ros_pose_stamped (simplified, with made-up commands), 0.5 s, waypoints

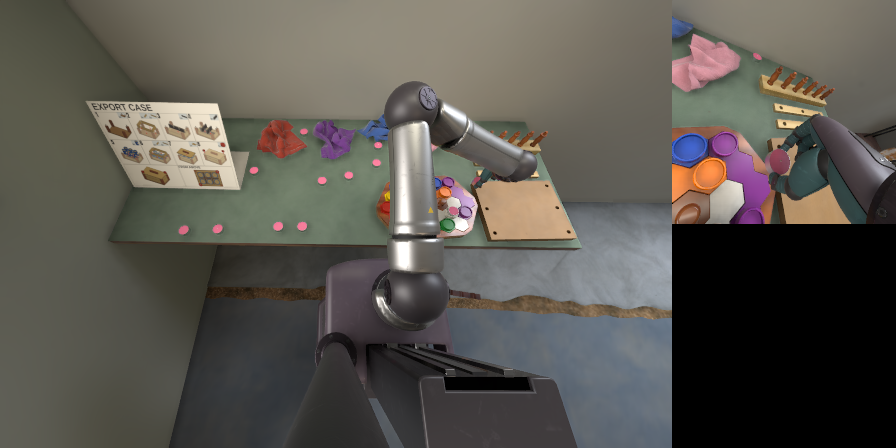R 473 -358 131, 0 0 -100, 82 -57 0, 20, tips 15 22 124, 15 69 126, 6 44 66, -10 41 59, -22 40 54. Base. Camera 2 153 796, 41 0 -91, 0 -100 0
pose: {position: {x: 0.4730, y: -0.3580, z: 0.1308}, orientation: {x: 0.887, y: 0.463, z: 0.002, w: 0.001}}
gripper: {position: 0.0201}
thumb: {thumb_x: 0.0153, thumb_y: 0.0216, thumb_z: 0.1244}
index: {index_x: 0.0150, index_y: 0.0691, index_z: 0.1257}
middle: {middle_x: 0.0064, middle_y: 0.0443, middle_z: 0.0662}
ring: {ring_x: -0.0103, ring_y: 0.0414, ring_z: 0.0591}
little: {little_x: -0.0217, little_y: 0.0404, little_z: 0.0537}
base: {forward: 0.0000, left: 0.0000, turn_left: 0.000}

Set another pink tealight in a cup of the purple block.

pose: {position: {x: 0.3937, y: -0.3374, z: 0.0812}, orientation: {x: 0.886, y: 0.463, z: 0.001, w: -0.002}}
gripper: {position: 0.0047}
thumb: {thumb_x: 0.0159, thumb_y: 0.0278, thumb_z: 0.1234}
index: {index_x: 0.0157, index_y: 0.0624, index_z: 0.1245}
middle: {middle_x: 0.0064, middle_y: 0.0445, middle_z: 0.0663}
ring: {ring_x: -0.0105, ring_y: 0.0416, ring_z: 0.0588}
little: {little_x: -0.0213, little_y: 0.0403, little_z: 0.0536}
